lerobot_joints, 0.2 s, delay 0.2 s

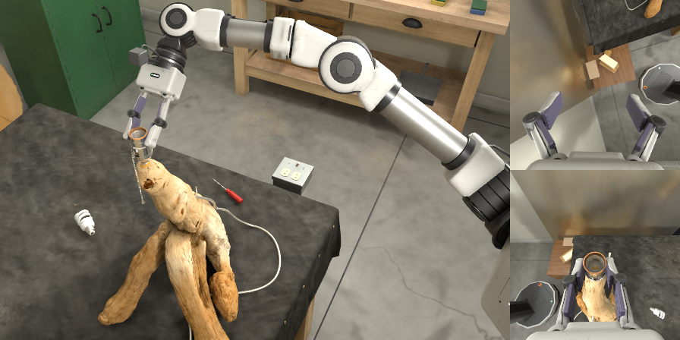R joints 136 36 37 26 -80 -79, 690 -504 661, 54 58 -61, 74 -68 1, 32. L joints 167 4 87 9 -58 110, 585 237 695, 39 -19 -90, -85 -45 -27, 96. Torso joints 845. Camera 710 244 1282, -21 -68 -70, -95 31 -1
{"right_j1.pos": 136.1, "right_j2.pos": 36.3, "right_j3.pos": 36.7, "right_j4.pos": 25.6, "right_j5.pos": -80.2, "right_j6.pos": -79.3, "right_grip.pos": 33, "left_j1.pos": 167.1, "left_j2.pos": 4.2, "left_j3.pos": 86.6, "left_j4.pos": 9.2, "left_j5.pos": -57.8, "left_j6.pos": 110.1, "left_grip.pos": 100, "t1.pos": 844.7}

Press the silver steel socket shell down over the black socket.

{"right_j1.pos": 136.0, "right_j2.pos": 35.9, "right_j3.pos": 35.7, "right_j4.pos": 25.5, "right_j5.pos": -81.4, "right_j6.pos": -78.8, "right_grip.pos": 0, "left_j1.pos": 167.3, "left_j2.pos": 4.3, "left_j3.pos": 86.7, "left_j4.pos": 9.2, "left_j5.pos": -57.9, "left_j6.pos": 110.1, "left_grip.pos": 100, "t1.pos": 844.9}
